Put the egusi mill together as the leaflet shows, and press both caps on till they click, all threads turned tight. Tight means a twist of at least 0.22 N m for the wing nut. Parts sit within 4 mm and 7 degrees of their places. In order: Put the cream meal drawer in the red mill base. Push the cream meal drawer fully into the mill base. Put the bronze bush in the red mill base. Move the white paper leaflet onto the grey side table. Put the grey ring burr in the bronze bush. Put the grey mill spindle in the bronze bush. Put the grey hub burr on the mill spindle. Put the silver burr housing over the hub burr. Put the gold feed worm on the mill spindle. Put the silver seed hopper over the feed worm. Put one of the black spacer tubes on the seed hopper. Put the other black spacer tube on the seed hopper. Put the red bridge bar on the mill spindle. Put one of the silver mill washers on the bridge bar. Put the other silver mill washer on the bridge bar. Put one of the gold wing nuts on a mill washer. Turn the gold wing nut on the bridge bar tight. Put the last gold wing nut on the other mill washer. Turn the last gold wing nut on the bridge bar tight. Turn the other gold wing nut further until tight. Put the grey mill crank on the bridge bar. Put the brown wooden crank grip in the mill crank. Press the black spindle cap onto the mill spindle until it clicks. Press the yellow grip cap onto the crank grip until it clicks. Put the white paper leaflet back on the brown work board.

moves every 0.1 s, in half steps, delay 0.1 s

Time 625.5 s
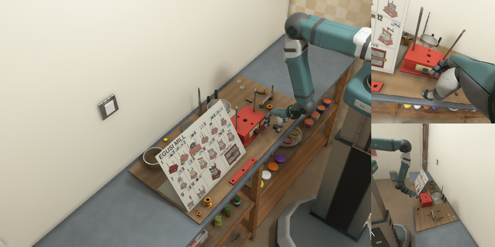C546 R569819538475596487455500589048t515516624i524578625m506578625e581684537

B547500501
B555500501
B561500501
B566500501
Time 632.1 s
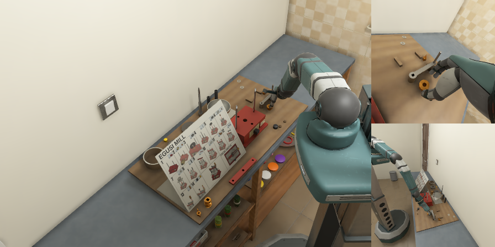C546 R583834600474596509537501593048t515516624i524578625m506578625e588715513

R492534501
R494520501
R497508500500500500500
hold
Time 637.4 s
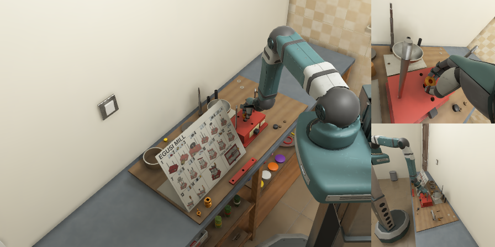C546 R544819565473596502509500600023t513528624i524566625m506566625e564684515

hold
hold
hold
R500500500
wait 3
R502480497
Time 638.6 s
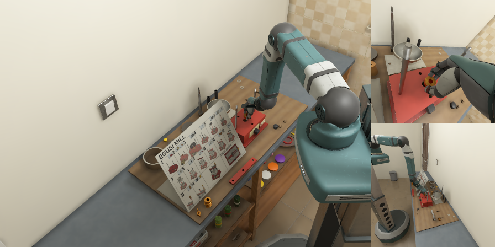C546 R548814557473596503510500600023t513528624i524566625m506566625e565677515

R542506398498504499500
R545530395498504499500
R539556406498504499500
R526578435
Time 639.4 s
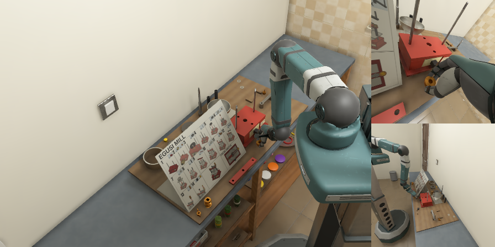C546 R557835533474596503512500599023t513528624i524566625m506566625e568698516

hold
R500500500
hold
R500500500
R500502500
R500506500
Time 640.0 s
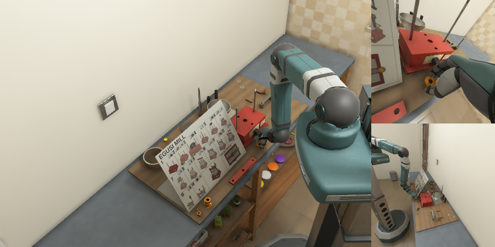C546 R557837533474596503513500599023t513528624i524566625m506566625e568699515

R500508500
R500508500
R500508500
R500506500
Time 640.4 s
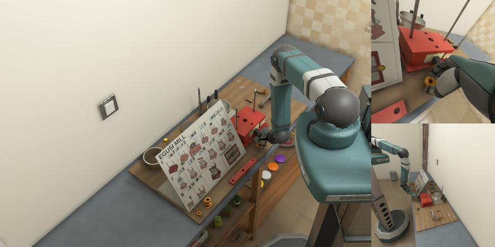C546 R557839533474596503512501599023t513528624i524566625m506566625e568701515

R500504500
hold
R500500500
hold
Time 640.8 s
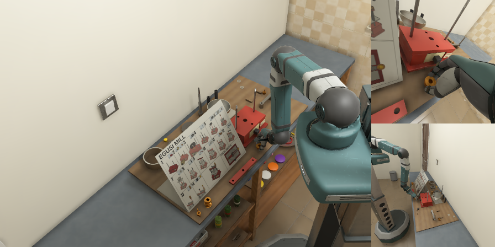C546 R557839533474596503512500599023t513528624i524566625m506566625e568702515

Rt504520494i499490497m500490496
Rt502507498i500497499m500497499
Rt500499500i500501500m500501500
Rt499497500i500503500m500503500
Rt499496500i500505500m500505500
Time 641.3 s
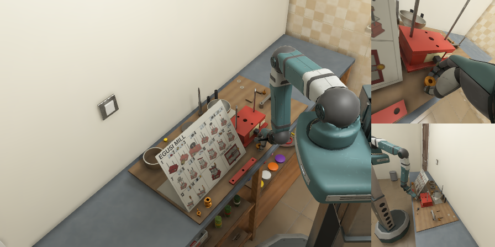C546 R557839533474596503512500599027t514526624i524568625m506567625e568702515

Rt500488500i500513500m500512500
Rt501489500i500509500m500510500
Rt501493500m500506500
Rt501498500
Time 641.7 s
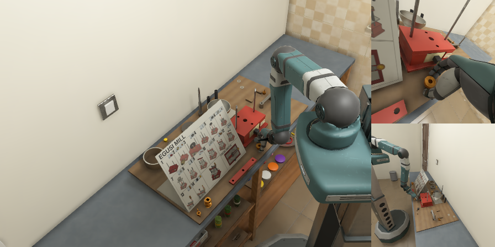C546 R557839533474596503512500599048t514515624i524578625m506578625e568702515

hold
hold
hold
R500474500
R500450500500496497500
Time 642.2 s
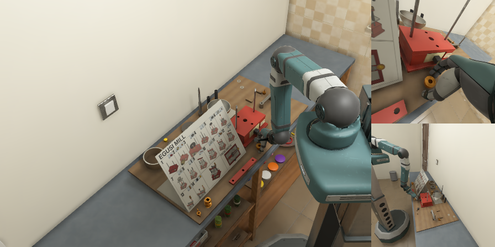C546 R557837533474596503512501599049t515515624i524579625m506578625e568700515

R498444503502482487500
R496454502502468477500
R493464503501460471500
R493470503501462471500
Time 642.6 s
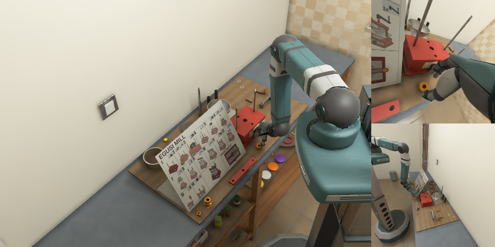C546 R557827534488599500493499600049t515515624i524579625m506578625e567688516

R494478501502470480500
R496484499500480486500
R497492500500488493500
hold
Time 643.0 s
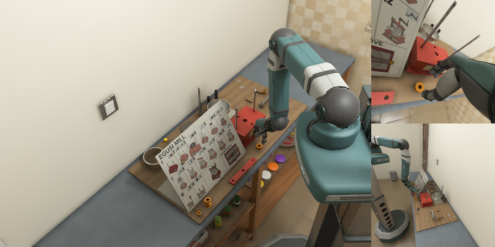C546 R557824534500600500476500597049t515515624i524579625m506578625e566683516

hold
hold
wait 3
R498522499
R498542499
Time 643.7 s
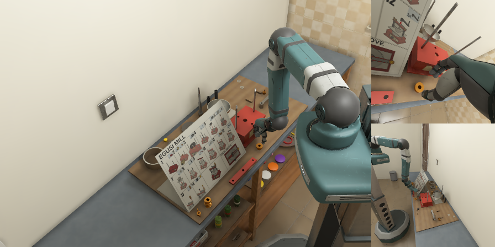C546 R557825534500600500476500597049t515515624i524579625m506578625e565685516

R498552499
R500552500
R500546500
R500536500
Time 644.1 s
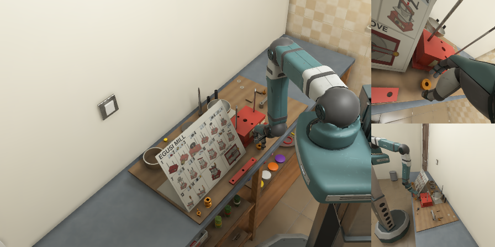C546 R557836534500600500476500597049t515515624i524579625m506578625e565696515

R500520500
hold
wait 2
R500500500
Rt501506500i500495500m500495500
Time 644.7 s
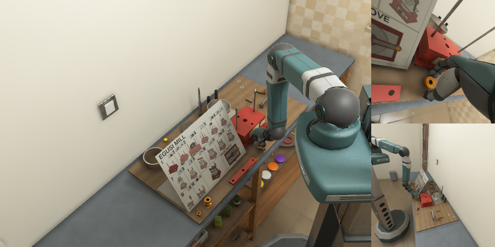C546 R557839534500600500476500597049t515515624i524579625m506578625e565698515

hold
Rm500495500
Rt500504500i500496500m500495500
Rt500504500i500496500m500495500
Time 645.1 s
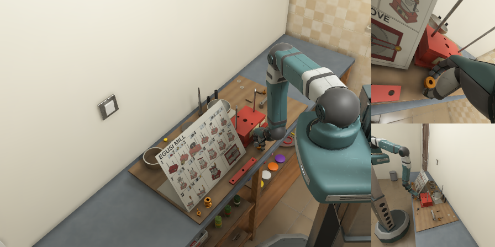C546 R557839534500600500476500597037t515520624i524573625m506572625e565698515

Ri500496500m500495500
Rt500504500i500496500m500495500
Rt500504500i500496500m500495500
Rt500504500i500496500m500495500
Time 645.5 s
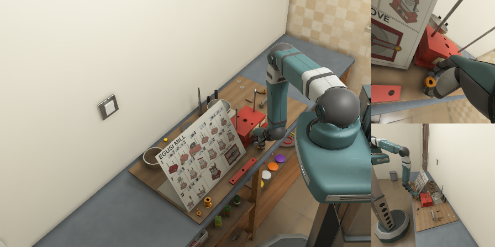C546 R557839534500600500476500597028t515524624i524568625m506567625e565698515

Rt500499500i500496500m500501500
Ri500496500
Ri500495500
Rt501514497i499496499m500493498
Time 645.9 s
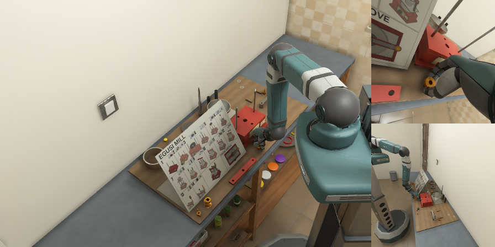C546 R557839534500600500476500597028t515523625i524564626m506568625e565698515

Rt502525493i498492497m500488496
Rt501518495i499495498m500491497
Rt502518495i498492497m500491497
Rt502521494i498490497m500489496
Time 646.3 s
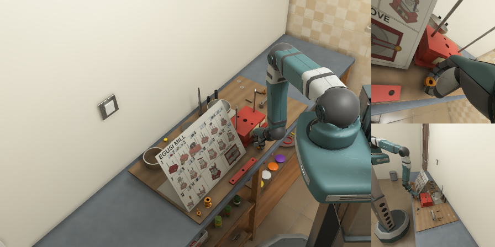C546 R557839534500600500476500597024t515527624i524565625m506566625e565698515

Rt502523493i498489496m500488495
hold
Rt504524492m499488495
hold
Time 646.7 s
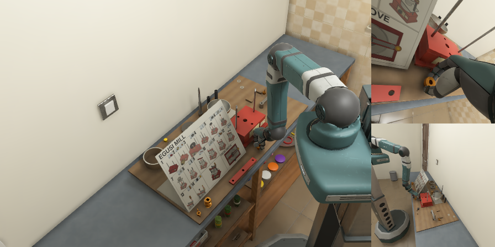C546 R557839534500600500476500597023t516527624i524564625m506565625e565698515

hold
Rt502523493
Rt500523493
Rt499523493m500489496
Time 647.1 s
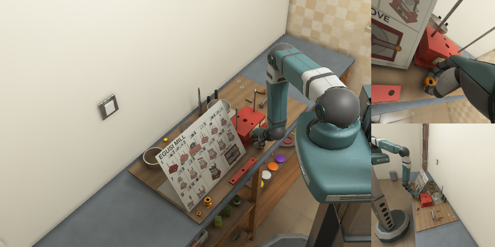C546 R557839534500600500476500597023t517527624i524565625m506565625e565698515

hold
hold
hold
hold
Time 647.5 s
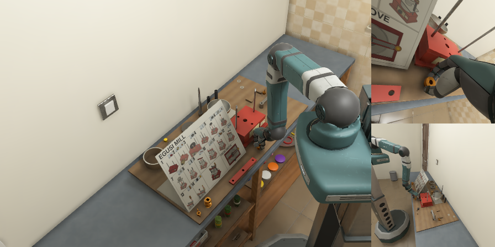C546 R557839534500600500476500597023t514527624i524565625m506566625e565698515

R500474500
R500444500
R498412506
R495396514500498500500
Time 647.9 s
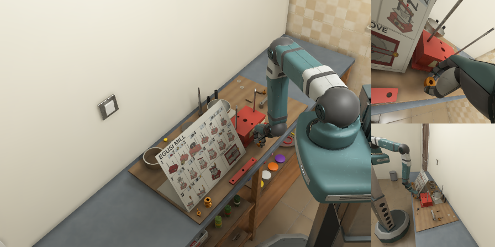C546 R557828534500600500476500597023t514527624i524565625m506566625e565688516

R483398542
R469414571500496500500
R457446599498496499500
R451480612498496499500
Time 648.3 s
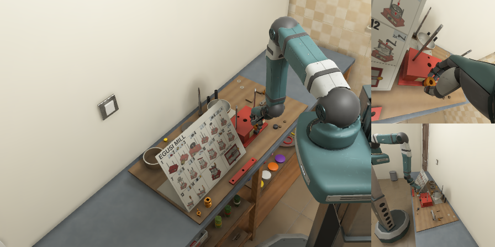C546 R551811548500600500474500597023t514527624i524565625m506566625e564670514

R455510603500496500500
R465530581
R479542547
R492542519
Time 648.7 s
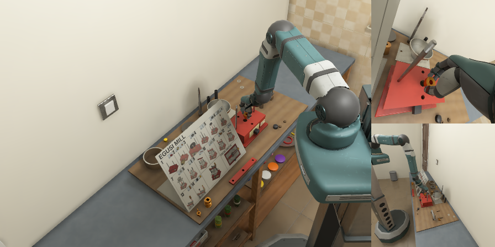C546 R543817565500600499472501596023t514527624i524565625m506566625e562678515

R499526502
hold
R500500500
R500500500
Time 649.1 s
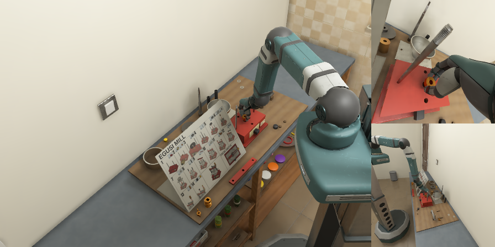C546 R543819565500600500472500596023t514527624i524565625m506566625e562682515

hold
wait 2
R500500500495498497500
R498500503487496494500
R497502505479496492500
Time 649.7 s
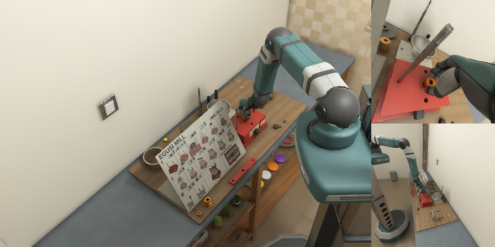C546 R543820565502600496471505595023t514527624i524565625m506566625e562682515

R497504508474498492500
R498504506479498492500
R499504502
R500504500
